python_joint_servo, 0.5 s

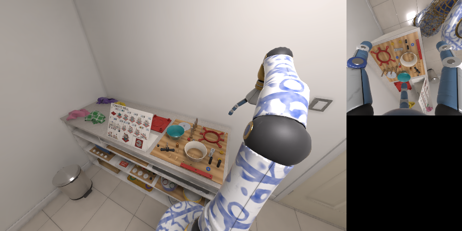R joints 68 15 24 65 -6 101 -136, 328 -334 1302, 0 0 -100, 0 100 0, 142, tips 0 -82 147, 71 41 147, -71 41 147. Torso joints 579. Base. Camera 24 124 1621, 78 -24 -57, -29 -96 0
arm.servo_j([1.193, 0.261, 0.414, 1.136, -0.105, 1.765, -2.382])
arm.gripper.move(0.142)
arm.move_thumb(0.000, -0.082, 0.147)
arm.move_index(0.071, 0.041, 0.147)
arm.move_middle(-0.071, 0.041, 0.147)
torso.move(0.579)
base.move(0.000, 0.000, 0.000)

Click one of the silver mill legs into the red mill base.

base.move(0.046, 0.070, -0.098)
